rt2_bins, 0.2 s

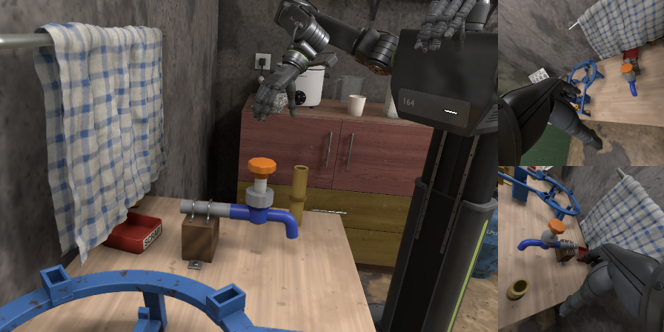R 487 -150 1124, 0 0 -100, 99 15 0, 81, tips 13 -10 103, 18 89 104, 3 90 105, -11 90 102, -24 88 86. L 411 168 1307, 0 0 -100, -100 0 0, 81, tips 13 10 103, 18 -89 104, 3 -89 105, -11 -90 102, -24 -88 86. Base. Camera 988 529 1315, -50 -79 -36, -86 51 6

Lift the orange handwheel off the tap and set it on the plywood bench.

0 128 128 128 128 128 128 0 128 128 128 128 128 128 128 128 128 128 128 128 128 128 128 128 128 128 128 128 128 0 128 128 128 128 128 128 128 128 128 128 128 128 128 128 128 128 93 152
